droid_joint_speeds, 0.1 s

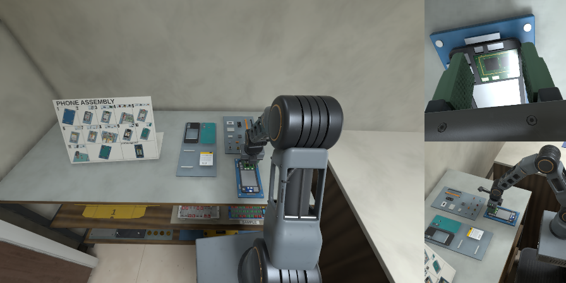R joints 8 28 118 -6 24 5, 485 -65 43, 17 -7 -98, -12 -99 5, 51. Torso joints 513. Base. Head -6 47. Camera 19 158 691, 68 -7 -73, -11 -99 0

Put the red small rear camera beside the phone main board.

[0.00, -0.11, -0.08, 0.05, 0.19, -0.05, 0.80, 0.001, 0.000, 0.000, 0.00, 0.00, 0.00]
